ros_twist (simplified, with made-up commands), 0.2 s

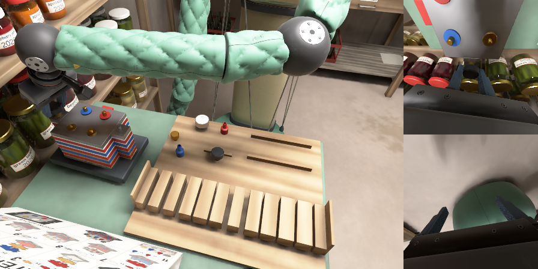R 267 -297 198, -36 34 -87, -87 -46 18, 110. L 790 -373 993, -7 -42 -91, 99 -16 -1, 33. Base. Camera 1115 158 1441, -62 -25 -74, -37 93 -1

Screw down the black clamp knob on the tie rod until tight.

right_twist: {linear: {x: 0.000, y: 0.000, z: 0.000}, angular: {x: 0.00, y: 0.00, z: 0.00}}
right_gripper: {position: 0.110}
left_twist: {linear: {x: 0.005, y: 0.003, z: -0.001}, angular: {x: -0.01, y: 0.02, z: -1.70}}
left_gripper: {position: 0.030}
cmd_vel: {linear: {x: 0.000, y: 0.000}, angular: {z: 0.00}}
